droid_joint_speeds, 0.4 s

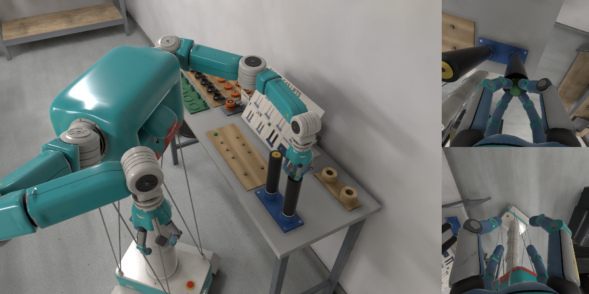R joints 87 106 -67 126 -65 95 46, 308 -402 437, 0 0 -100, -100 8 0, 62, tips 0 -38 123, 38 0 123, 0 38 123, -38 0 123. L joints 87 18 -78 49 -89 84 62, 569 68 252, 0 0 -100, 97 24 0, 18, tips 0 16 122, 15 0 122, 0 -15 122, -16 0 122. Torso joints 583. Base. Camera 592 -782 1120, -24 70 -67, 95 31 -1

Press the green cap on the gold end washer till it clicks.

[0.00, 0.00, 0.00, 0.00, 0.00, 0.00, 0.00, 0.51, 0.000, 0.000, 0.000, 0.000, 0.000, 0.000, 0.000, 0.000, 0.000, 0.000, 0.000, 0.000, 0.01, 0.01, 0.00, 0.02, 0.01, 0.01, 0.00, 1.00, 0.000, -0.017, -0.008, -0.022, 0.000, -0.011, 0.000, 0.022, -0.011, 0.020, 0.000, -0.010, 0.000, 0.000, 0.000, 0.000]
